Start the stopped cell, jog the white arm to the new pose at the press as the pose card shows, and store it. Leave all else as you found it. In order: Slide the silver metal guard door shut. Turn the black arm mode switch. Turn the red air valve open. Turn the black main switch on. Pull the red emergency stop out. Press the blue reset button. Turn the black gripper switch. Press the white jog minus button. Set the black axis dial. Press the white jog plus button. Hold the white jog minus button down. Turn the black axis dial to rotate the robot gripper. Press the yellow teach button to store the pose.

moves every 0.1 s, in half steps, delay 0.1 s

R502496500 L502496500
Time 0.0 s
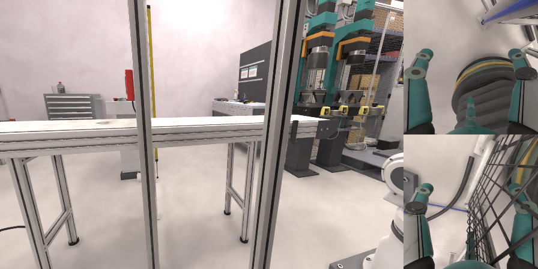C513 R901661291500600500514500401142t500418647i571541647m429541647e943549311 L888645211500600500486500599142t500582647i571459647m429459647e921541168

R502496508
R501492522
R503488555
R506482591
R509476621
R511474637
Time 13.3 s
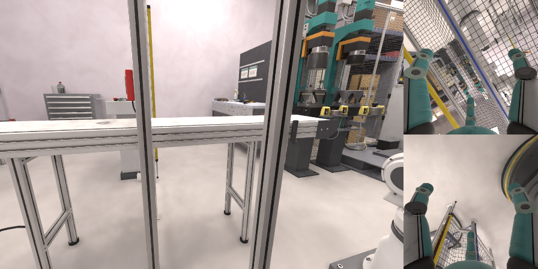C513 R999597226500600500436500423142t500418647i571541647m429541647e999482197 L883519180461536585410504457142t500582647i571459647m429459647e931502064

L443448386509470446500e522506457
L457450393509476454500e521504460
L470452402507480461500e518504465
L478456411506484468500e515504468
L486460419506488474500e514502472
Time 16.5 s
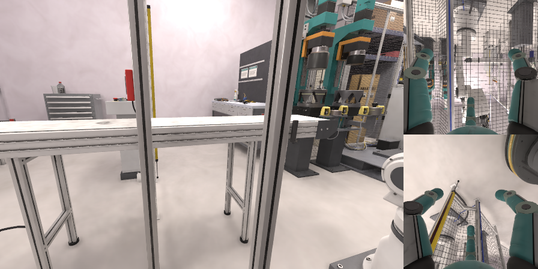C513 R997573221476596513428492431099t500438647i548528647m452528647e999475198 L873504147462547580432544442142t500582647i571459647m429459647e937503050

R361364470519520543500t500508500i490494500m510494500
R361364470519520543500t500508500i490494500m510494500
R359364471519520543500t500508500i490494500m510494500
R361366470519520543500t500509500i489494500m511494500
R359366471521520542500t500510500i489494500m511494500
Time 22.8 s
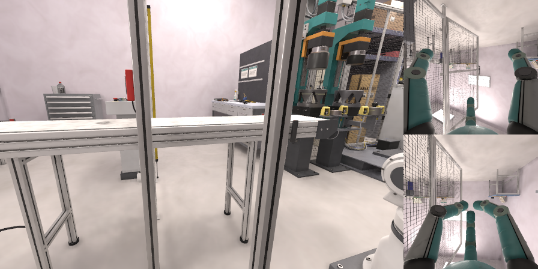C513 R695504091414547482495457410012t500486646i512507647m488507647e789502149 L712504013414547519504544410142t500582647i571459647m429459647e827503003

B525509520
B520507516
B515505512
B509503507
hold
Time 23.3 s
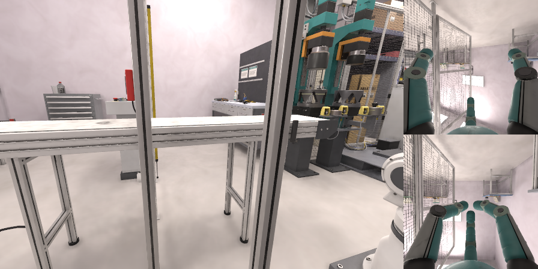C513 R685504077415547477501457410012t500486646i512507647m488507647e778502141 L707504000413547514509544411142t500582647i571459647m429459647e823503000

hold
hold
hold
hold
hold
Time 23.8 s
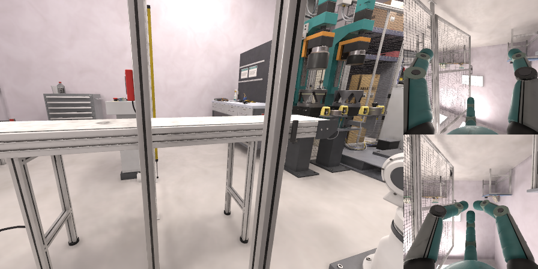C513 R685504077415547476501456410012t500486646i512507647m488507647e777502141 L707504000413547514509544411142t500582647i571459647m429459647e823503000

hold
B502500500
B505500500
B508500499
B511500499
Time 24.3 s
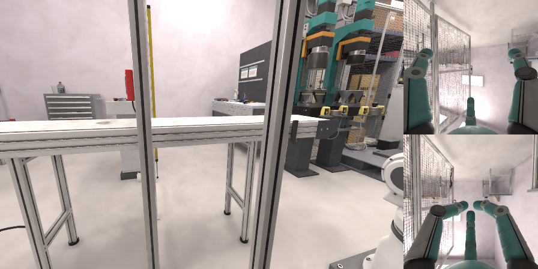C513 R684504077415547476501456410012t500486646i512507647m488507647e776502140 L706504000413547514509544411142t500582647i571459647m429459647e821503000

B514499498
B517499498
B520499498
B522500498
B525499498
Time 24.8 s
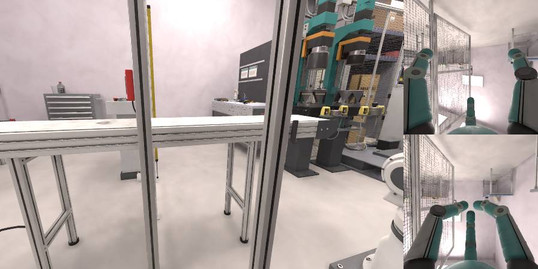C513 R676504076415547477500456410012t500486646i512507647m488507647e768502139 L697504000413547515509544411142t500582647i571459647m429459647e812503000

B528499498
B531499497
B533499497
B536499496
B538499497
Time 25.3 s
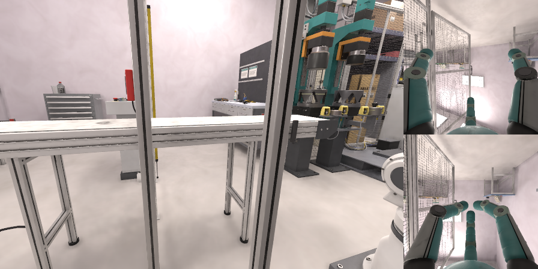C513 R661504073415547478500456410012t500486646i512507647m488507647e753502135 L682504000413547515508544411142t500582647i571459647m429459647e796503000

B541499496
B543498496
B546498495
B547498496
B550498496
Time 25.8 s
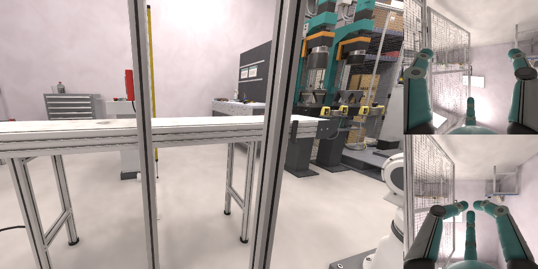C513 R641504071414547479498456410012t500486646i512507647m488507647e733502131 L660504000413547517507544410142t500582647i571459647m429459647e774503000

B552498495
B554498495
B555498495
B558498495
B559498494
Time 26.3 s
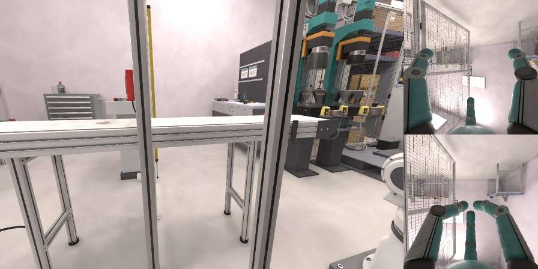C513 R615504067414547480497456410012t500486646i512507647m488507647e707502127 L633504000414547518505544410142t500582647i571459647m429459647e746503000

B561498494
B562498494
B564498494
B565498494
B566497494
